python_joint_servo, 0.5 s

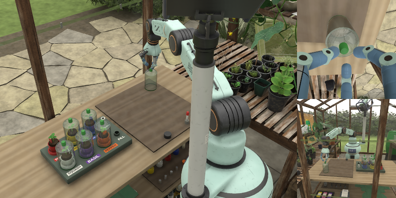R joints 23 65 40 2 61 -2, 676 -295 165, 16 -6 -99, 91 -38 17, 27, tips 0 -22 147, 18 11 146, -19 11 147. Torso joints 320. Base. Camera -423 753 1076, 58 -55 -60, -68 -73 1
arm.servo_j([0.410, 1.134, 0.702, 0.035, 1.072, -0.028])
arm.gripper.move(0.027)
arm.move_thumb(0.000, -0.022, 0.147)
arm.move_index(0.018, 0.011, 0.146)
arm.move_middle(-0.019, 0.011, 0.147)
torso.move(0.320)
base.move(0.000, 0.000, 0.000)

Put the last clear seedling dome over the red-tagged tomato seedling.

arm.servo_j([0.409, 1.166, 0.710, 0.036, 1.031, -0.029])
arm.move_thumb(0.000, -0.021, 0.146)
arm.move_index(0.018, 0.010, 0.146)
arm.move_middle(-0.018, 0.011, 0.146)
